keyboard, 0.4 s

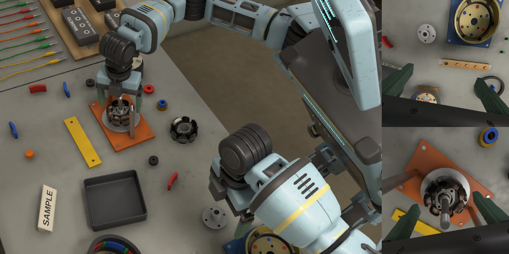R -117 951 868, 0 100 1, 98 0 -18, 95. L 146 812 466, -1 100 0, 41 1 -91, 110. Base. Camera 1029, 7 76 64, 100 -9 0

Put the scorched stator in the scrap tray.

R> f22 e3
